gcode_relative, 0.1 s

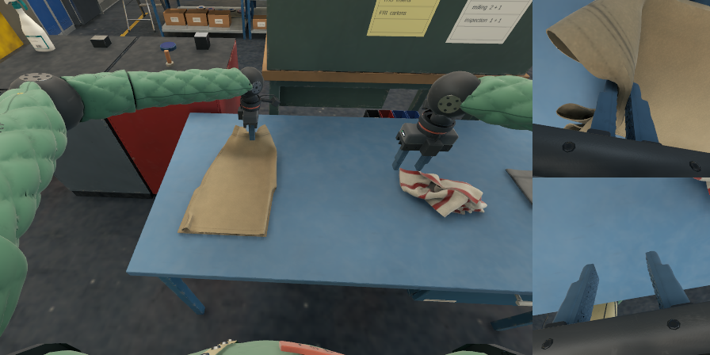R 586 -379 1033, -1 0 -100, -4 -100 0, 50. L 853 50 904, -6 0 -100, -100 4 6, 10. Base. Head 0 50. Camera 142 -4 1521, 64 0 -77, 0 -100 0

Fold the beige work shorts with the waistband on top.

T2 G91 G1 X-8.8 Y1.0 Z7.8 A0.0 B-0.9 C0.1 S0.0
